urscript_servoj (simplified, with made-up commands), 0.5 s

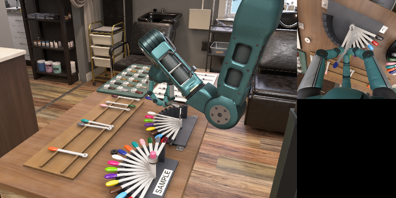R joints 22 2 128 -52 -113 -120, 308 -196 1004, 1 -12 -99, 34 93 -11, 7, tips 0 -16 152, 8 5 150, -8 5 150. Torso joints 790. Base. Camera 208 641 1401, 16 -90 -42, -98 -18 0
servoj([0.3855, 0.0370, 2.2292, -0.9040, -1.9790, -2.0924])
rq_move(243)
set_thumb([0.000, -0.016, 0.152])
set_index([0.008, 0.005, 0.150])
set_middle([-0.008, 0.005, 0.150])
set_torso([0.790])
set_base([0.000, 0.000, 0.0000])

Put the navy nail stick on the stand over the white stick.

servoj([0.4335, 0.0063, 2.2116, -0.8896, -1.9214, -2.0877])
rq_move(255)
set_thumb([0.000, -0.008, 0.148])
set_index([0.003, 0.002, 0.147])
set_middle([-0.003, 0.002, 0.147])
set_base([0.000, 0.000, 0.0002])
